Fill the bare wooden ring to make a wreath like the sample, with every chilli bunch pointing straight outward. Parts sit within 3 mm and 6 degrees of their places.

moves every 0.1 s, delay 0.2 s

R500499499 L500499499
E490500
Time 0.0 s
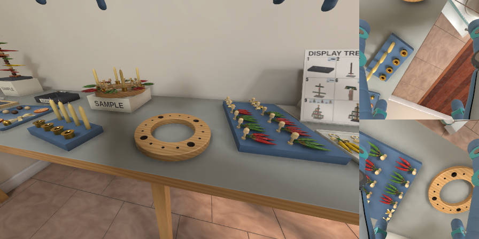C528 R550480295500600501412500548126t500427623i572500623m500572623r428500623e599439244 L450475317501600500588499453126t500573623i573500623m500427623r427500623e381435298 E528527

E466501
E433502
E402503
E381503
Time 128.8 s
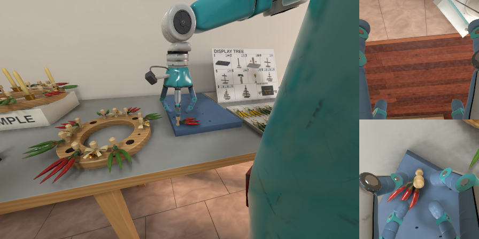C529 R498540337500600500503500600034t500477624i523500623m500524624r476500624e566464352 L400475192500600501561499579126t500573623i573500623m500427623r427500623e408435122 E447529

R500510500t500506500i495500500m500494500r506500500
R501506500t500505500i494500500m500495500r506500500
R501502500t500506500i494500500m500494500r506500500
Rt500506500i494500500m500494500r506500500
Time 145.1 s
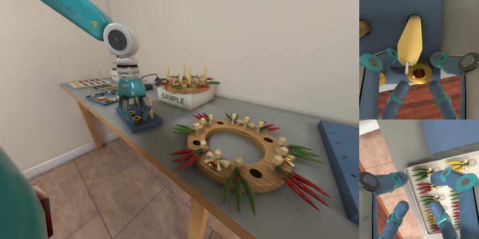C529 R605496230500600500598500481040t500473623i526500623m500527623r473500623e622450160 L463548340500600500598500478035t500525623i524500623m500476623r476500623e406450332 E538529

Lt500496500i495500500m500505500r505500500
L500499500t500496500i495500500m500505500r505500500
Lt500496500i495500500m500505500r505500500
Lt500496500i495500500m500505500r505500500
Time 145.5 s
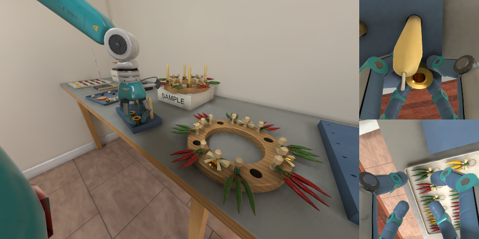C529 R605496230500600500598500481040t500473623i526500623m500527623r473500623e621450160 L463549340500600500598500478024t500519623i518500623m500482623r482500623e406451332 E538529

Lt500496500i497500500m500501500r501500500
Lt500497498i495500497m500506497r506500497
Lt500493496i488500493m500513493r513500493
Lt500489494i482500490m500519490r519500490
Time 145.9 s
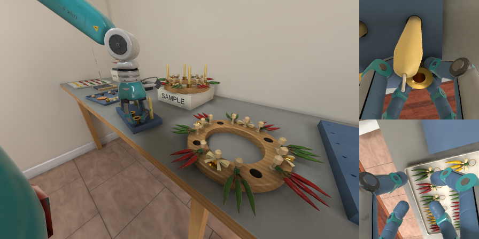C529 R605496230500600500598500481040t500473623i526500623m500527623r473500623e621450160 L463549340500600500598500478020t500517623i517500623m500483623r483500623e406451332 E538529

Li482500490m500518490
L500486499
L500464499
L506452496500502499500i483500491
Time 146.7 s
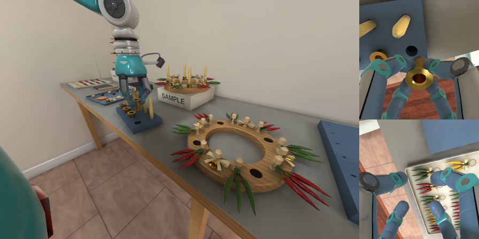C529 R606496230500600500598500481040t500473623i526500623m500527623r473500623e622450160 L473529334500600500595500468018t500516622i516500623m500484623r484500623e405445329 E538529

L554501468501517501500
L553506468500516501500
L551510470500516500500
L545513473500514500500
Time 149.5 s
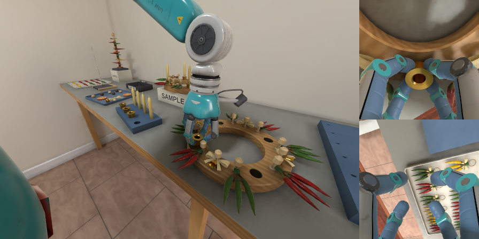C529 R605496230500600500598500481040t500473623i526500623m500527623r473500623e621450160 L511549312497600501573502432018t500516622i516500623m500484623r484500623e459454338 E538529

L500499500t500495498i491500496m500509496r510500496
L500500500t500501500i499500500m500501500r501500500
Lt500501500i501500500m500499500r499500500
L499498499t500503500i503500500m500497500r498500500
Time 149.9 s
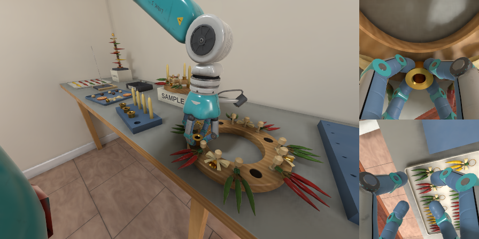C529 R605496230500600500598500481040t500473623i526500623m500527623r473500623e621450160 L511549312497600501573502432020t500517622i516500623m500484623r483500623e459454338 E538529

Lt500503500i504500500m500497500r497500500
L500494500t500499500i499500500m500501500r501500500
L500480500t500506500i507500500m500493500r493500500
L497467500i507500500m500493500r493500500
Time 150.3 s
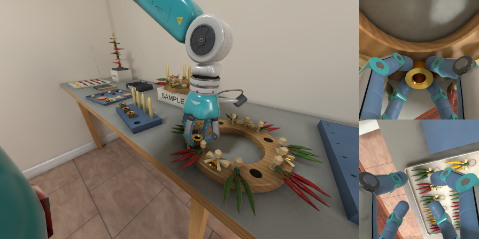C529 R605496230500600500598500481040t500473623i526500623m500527623r473500623e621450160 L511548312497600501573502432025t500520623i519500623m500481623r481500624e459454338 E538529

L485465502500505500500t500506500m500493500
L471470505499511500500i504500500
L458478509499516500500e451484499
L449486513499519500500e443488496
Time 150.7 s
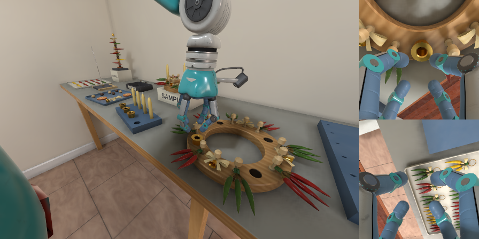C529 R605496230500600500598500481040t500473623i526500623m500527623r473500623e621450160 L503534314498600500566502425038t500526623i526500623m500474623r474500624e448446338 E538529

L446491517499521500500
L447494522499523500500
L450495527499523500500
L453496532499523500500
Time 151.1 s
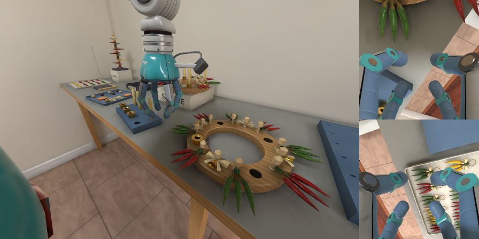C529 R605497230500600500598500481040t500473623i526500623m500527623r473500623e622450160 L483531322499600500542501409039t500526623i527500623m500473623r474500624e421443335 E538529

L458498537500523500500
L461501540500522499500
L466504541499521499500
L471508538500519500500
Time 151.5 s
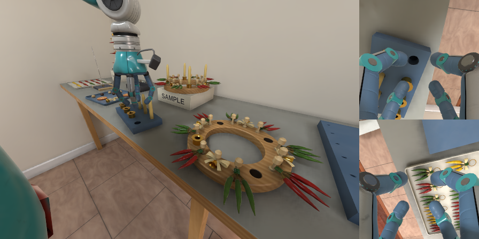C529 R605497230500600500598500481040t500473623i526500623m500527623r473500623e622450160 L462531340500600500507500400039t500526623i527500623m500473623r474500624e399447326 E538529

L480515528500514500500
L488521517500509500500e505502504
L495520507
L499513502
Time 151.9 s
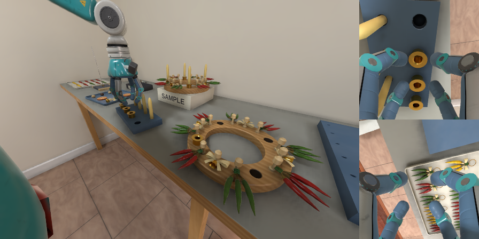C529 R605496230500600500598500481040t500473623i526500623m500527623r473500623e622450160 L454538351500600500488500401039t500526623i527500623m500473623r474500624e397448325 E538529

L500507499
hold
hold
hold
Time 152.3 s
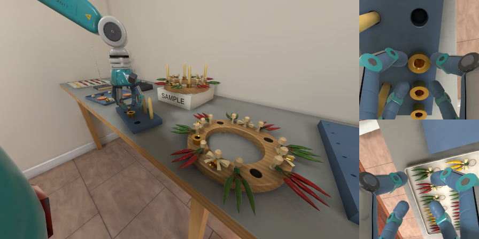C529 R605496230500600500598500481040t500473623i526500623m500527623r473500623e621450160 L454541351500600500488500401039t500526623i527500623m500473623r474500624e398449326 E538529

L499504500
L499510501
L499513501
L500513500t500497500i496500500m500505499r505500499
L500510499t500496500i495500500m500506499r506500499
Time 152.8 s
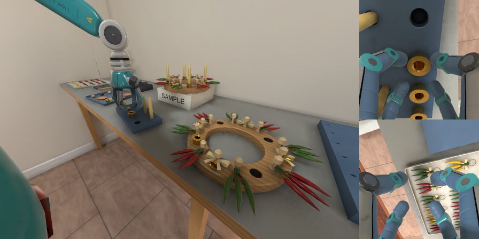C529 R605496230500600500598500481040t500473623i526500623m500527623r473500623e621450160 L454545351500600500488500401039t500526623i527500623m500473623r474500624e400450328 E538529

L500506499t500496500m500505500r506500500
Lt500496500i495500500m500504500r505500500
L499500500t500496500i495500500m500504500r505500500
Lt500496500i495500500m500505500r505500500
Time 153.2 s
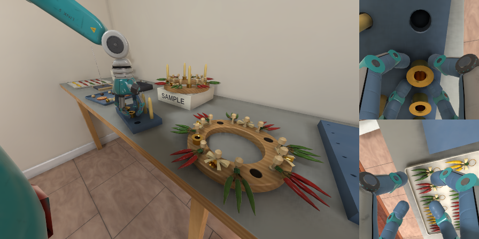C529 R605496230500600500598500481040t500473623i526500623m500527623r473500623e621450160 L454549351500600500488500401029t500522623i522500623m500479623r480500623e401451329 E538529

Lt500496500i495500500m500505500r505500500
Lt500496500i495500500m500505500r505500500
Lt500499500i499500499m500501500r502500499
Lt500495498i492500496m500507497r508500496
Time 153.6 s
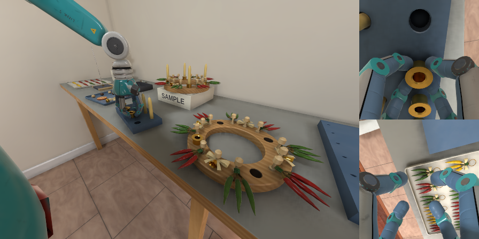C529 R605496230500600500598500481040t500473623i526500623m500527623r473500623e621450160 L454549351500600500488500401022t500518623i518500624m500483623r483500624e401451329 E538529

Lt500491495i485500492m500514493r515500492
L500495499t500488493i481500490m500518490r519500489
L500477499
L502458499
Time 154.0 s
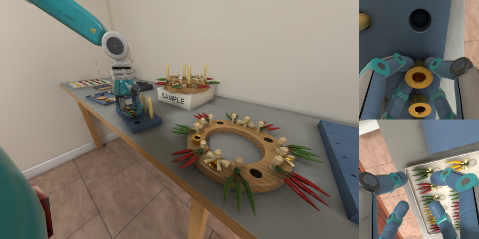C529 R605496230500600500598500481040t500473623i526500623m500527623r473500623e621450160 L454549351500600500488500401019t500517623i517500623m500484623r485500623e401451329 E538529

L510451498500503500500t500489495m500516491r517500491
L520453496500505500500
L532457495500507500500
L541461493500509500500e526485511
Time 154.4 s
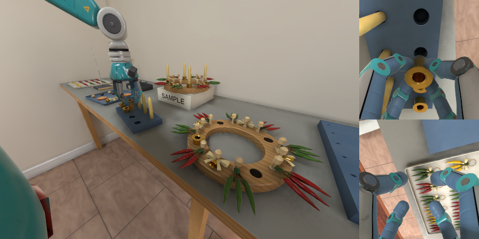C529 R605496230500600500598500481040t500473623i526500623m500527623r473500623e622450160 L459530350500600500484500401018t500517622i517500623m500485622r485500622e397447325 E538529

L549474492500511500500e539486517
L553489492500512500500e547489519
L555506492500512500500
L556516491501512500500
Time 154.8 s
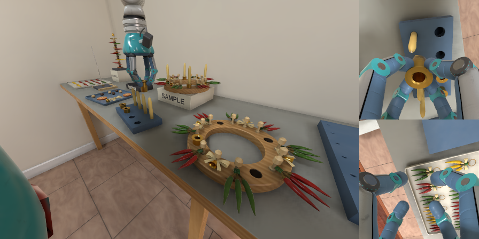C529 R605496230500600500598500481040t500473623i526500623m500527623r473500623e622450160 L479519347500600500469500405018t500517622i517500623m500485622r485500622e413442332 E538529

L557516491501512500500
L558511491500513500500
L559508490500513499500
L559508490500513499500e558510500
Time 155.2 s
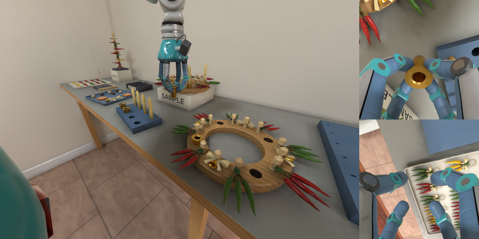C529 R605496230500600500598500481040t500473623i526500623m500527623r473500623e621450160 L501525344499600501454500411018t500517622i517500623m500485622r485500622e438444338 E538529

L556511491500513500500e556512496
L551515491501512500500e552518494
L536521493501508499500e537520495
L521524496500505499500e524517496
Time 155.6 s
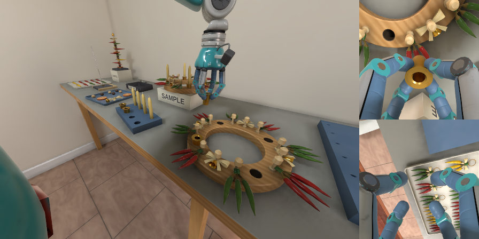C529 R605497230500600500598500481040t500473623i526500623m500527623r473500623e621450160 L529531339499600501436500423018t500517622i517500623m500485622r485500622e462450336 E538529

L508520499e512515499
L502514500e506510500
L499507500i481501490m501515491r516501491e501506501
L499501499i481501490m501515492r516501492e501501500
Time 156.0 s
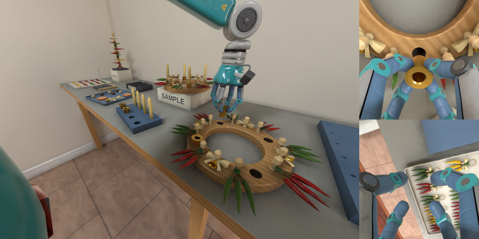C529 R605496230500600500598500481040t500473623i526500623m500527623r473500623e621450160 L535540338500600500433500426018t500517622i517500623m500485622r485500622e469456335 E538529

hold
hold
hold
Li481501490m501515492r516501491
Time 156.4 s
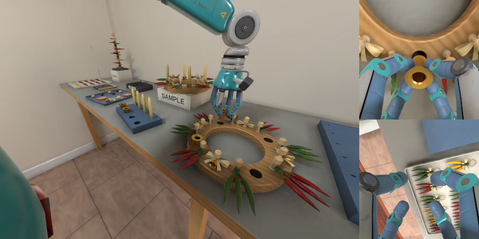C529 R605496230500600500598500481040t500473623i526500623m500527623r473500623e621450160 L535541338500600501433500426018t500517622i517500623m500485622r485500623e470457335 E538529

L499500500501500499500i481501490m501515492r516501491
L499504501502500499500i481501490m501515492r516501492
L499507501t500488494i481501490m501515492r516501492
L499508500i481501490m501515492r516501492
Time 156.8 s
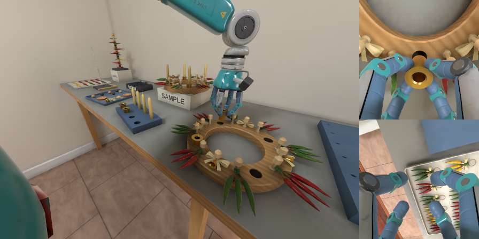C529 R605496230500600500598500481040t500473623i526500623m500527623r473500623e621450160 L535542339501600501433502426018t500517622i517500623m500485622r485500623e469457335 E538529

L499508500i481501490m501515492r516502492
L499508500i481502490m502515492r516502492
L500508499i481502490m502515492r516502492
L500507499i481502490m502515492r516502492
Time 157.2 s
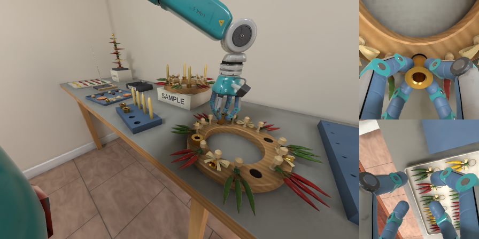C529 R605496230500600500598500481040t500473623i526500623m500527623r473500623e621450160 L535546339501600502433502426018t500517622i517500623m500485622r485500623e470459336 E538529

L499504500i481502490m502515492r516502492
L499501500i481502490m502515492r516502492
Li481502490m502515492r516502492
Li481502490m502515492r516502492
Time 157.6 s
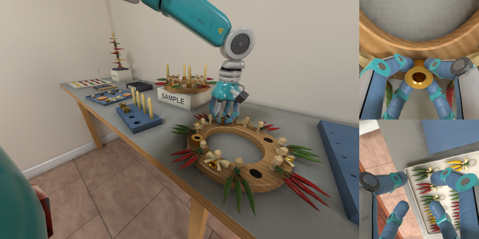C529 R605496230500600500598500481040t500473623i526500623m500527623r473500623e621450160 L535549339501600502433502426018t500517622i517500623m500485622r485500623e471461336 E538529

Li481502490m502515492r516502492
Lt500494497i490501495m501508496r509501496
L500499499t500501500i499500500m500501500r501500500
Lt500502500i501500500m500499500r499500500
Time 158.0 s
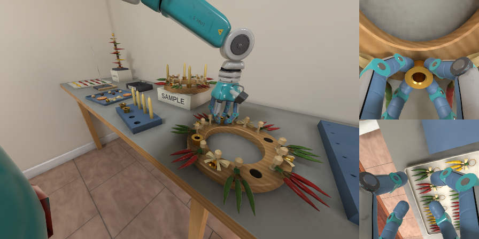C529 R605496230500600500598500481040t500473623i526500623m500527623r473500623e621450160 L535549339501600502433502426018t500517622i517500623m500485622r485500623e471461336 E538529

Lt500502500i502500500m500498500r497500500
L499497499t500503500i503500500m500497500r496500500
L499496499t500506500i507500500m500492500r491500500
L500487500t500506500i507500500m500492500
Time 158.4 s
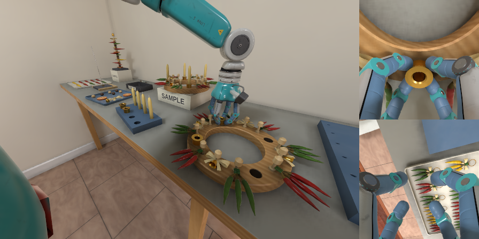C529 R605496230500600500598500481040t500473623i526500623m500527623r473500623e621450160 L535549339501600502433502426024t500520623i520500623m500482623r482500623e471461336 E538529

L500471500
L490462502500499499500m500496500r497500500
L474463507500496499500r498500500
L458470514500493500500
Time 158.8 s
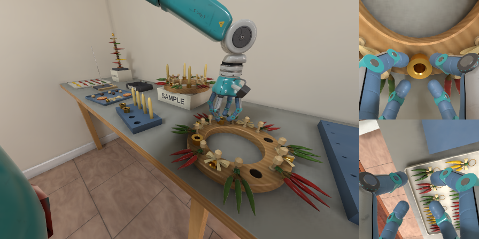C529 R605496230500600500598500481040t500473623i526500623m500527623r473500623e621450160 L534541339501600502433502426037t500526623i526500623m500475623r475500623e467455336 E538529

L447478518500492501500
L441485519499491500500e445485503
L440488519499491500500
L440489520499491500500
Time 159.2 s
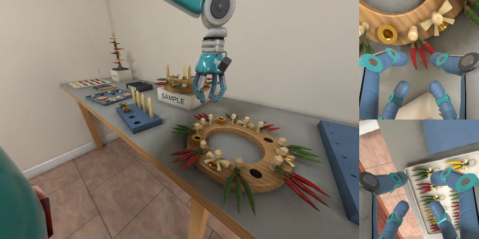C529 R605497230500600500598500481040t500473623i526500623m500527623r473500623e621450160 L512529347501600502442502418039t500526623i527500623m500474623r473500623e445447339 E538529

L440489520500491501500
L440488520500491501500
L440486519499491500500
L440488519499491500500e452498481
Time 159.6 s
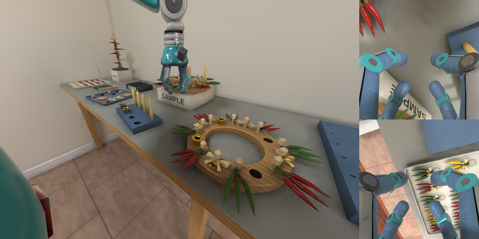C529 R605497230500600500598500481040t500473623i526500623m500527623r473500623e621450160 L489526355501600502452502412039t500526623i527500623m500474623r473500623e421445336 E538529

L440493520499490501500e459500481
L441497520500490501500e463504481
L440501520500491500500e466506481
L442509519499492500500
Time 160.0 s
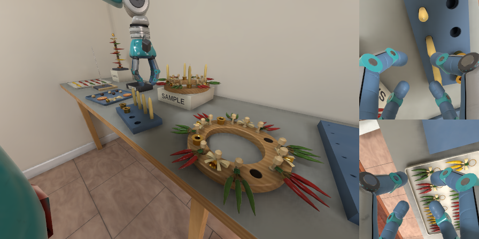C529 R605497230500600500598500481040t500473623i526500623m500527623r473500623e621450160 L463522364501600501466501406039t500526623i527500623m500474623r473500623e402446327 E538529

L449520517499492500500
L464530512500494501500
L483535506
L497532501
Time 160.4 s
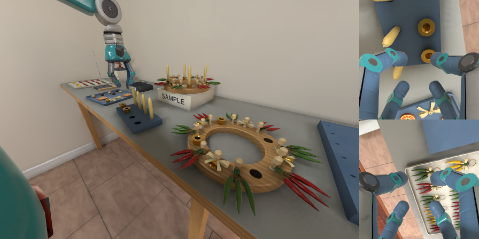C529 R605497230500600500598500481040t500473623i526500623m500527623r473500623e622450160 L438530372500600500478500402039t500526623i527500623m500474623r473500623e393449323 E538529

L500523500
L500513500
L500505499
L500500499
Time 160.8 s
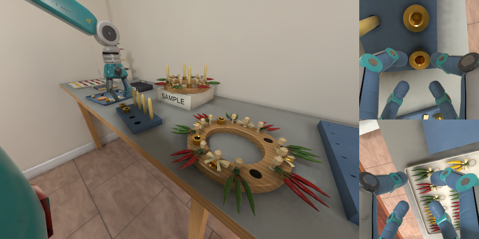C529 R605497230500600500598500481040t500473623i526500623m500527623r473500623e621450160 L437541373500600500478500402039t500526623i527500623m500474623r473500623e396452326 E538529

hold
hold
hold
L499504500
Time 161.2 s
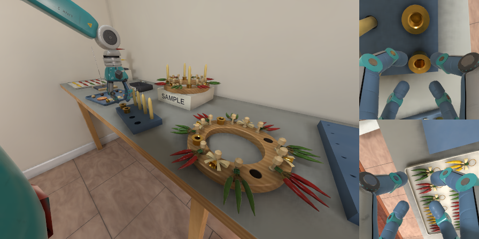C529 R605497230500600500598500481040t500473623i526500623m500527623r473500623e621450160 L437542373500600500478500402039t500526623i527500623m500474623r473500623e396452326 E538529

L499511500
L499513500
L499512500t500497500i495500500m500504500r505500500
L499509500t500496500e505502504
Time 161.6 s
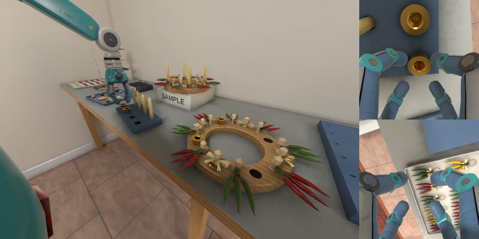C529 R605497230500600500598500481040t500473623i526500623m500527623r473500623e621450160 L437546373500600500478500402039t500526623i527500623m500474623r473500623e397453327 E538529

L500506499t500496500i495500500m500504500r505500500e505500503
L500503500t500496500i494500500m500504500r506500500
Lt500496500i495500500m500504500r506500500
Lt500496501i494500500m500504501r506500500
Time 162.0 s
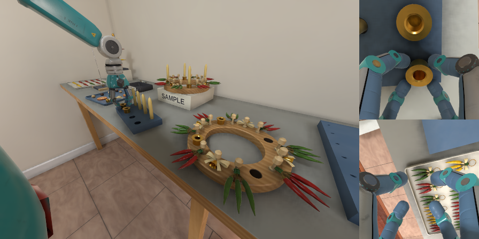C529 R605496230500600500598500481040t500473623i526500623m500527623r473500623e621450160 L437549373500600500478500402030t500522623i521500623m500478623r479500623e399453328 E538529

L500498499t500496500i494500499m500505500r506500499
Lt500499500i499500500m500505500r506500500
Lt500501499m500506499r501500499
Lt500498500i497500499m500501500r503500499
